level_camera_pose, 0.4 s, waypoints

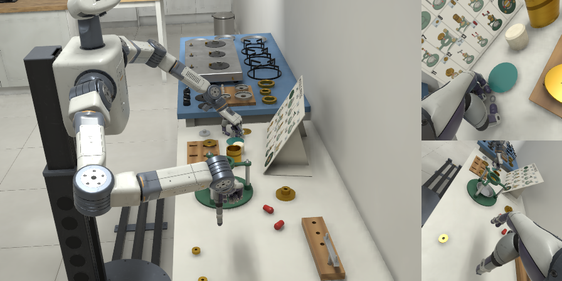R 3 875 1215, 0 100 0, 24 0 97, 96, tips 15 -9 124, 24 103 125, 6 103 125, -10 40 66, -21 39 59. L 57 1052 2025, 0 100 1, -89 0 46, 14, tips 17 -27 106, 17 -68 107, 6 -44 75, -10 -40 66, -22 -39 59. Base. Camera 1047, -2 47 88, 100 4 0
R501719554500600500524500597096t500500500i500500500m500500500r500500500l500500500 L514763756500600501411500546014t500500500i500500500m500500500r500500500l500500500 B500500500

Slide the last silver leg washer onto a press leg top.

Rt500499500 L514763756500600501411500546006t500495500i500507501
